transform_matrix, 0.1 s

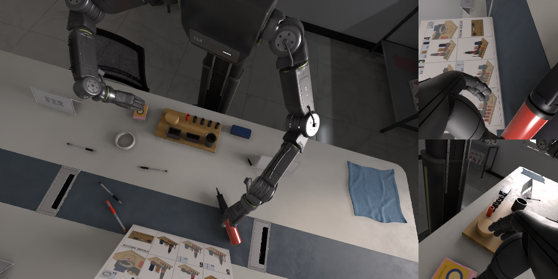R 340 -260 164, -35 -12 -93, -33 94 0, 81, tips 13 -10 103, 18 89 104, 3 90 105, -11 90 102, -24 88 86. L 579 362 110, 31 33 -89, -73 69 0, 68, tips 13 1 104, 20 -80 105, 5 -80 105, -9 -34 55, -18 -32 50. Base. Camera 679 180 935, -41 -6 -91, -44 89 14
right matrix: -0.875 -0.331 -0.354 0.340 -0.308 0.944 -0.119 -0.260 0.374 0.005 -0.928 0.164; gripper: 0.081; thumb: 0.013 -0.010 0.103; index: 0.018 0.089 0.104; middle: 0.003 0.090 0.105; ring: -0.011 0.090 0.102; little: -0.024 0.088 0.086
left matrix: -0.612 -0.727 0.311 0.579 -0.647 0.686 0.333 0.362 -0.456 0.002 -0.890 0.110; gripper: 0.068; thumb: 0.013 0.001 0.104; index: 0.020 -0.080 0.105; middle: 0.005 -0.080 0.105; ring: -0.009 -0.034 0.055; little: -0.018 -0.032 0.050
base: 0.000 0.000 0.000

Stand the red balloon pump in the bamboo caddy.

right matrix: -0.875 -0.331 -0.354 0.340 -0.309 0.944 -0.119 -0.260 0.374 0.005 -0.928 0.164
left matrix: -0.618 -0.721 0.313 0.579 -0.641 0.693 0.330 0.362 -0.455 0.003 -0.890 0.100; gripper: 0.069
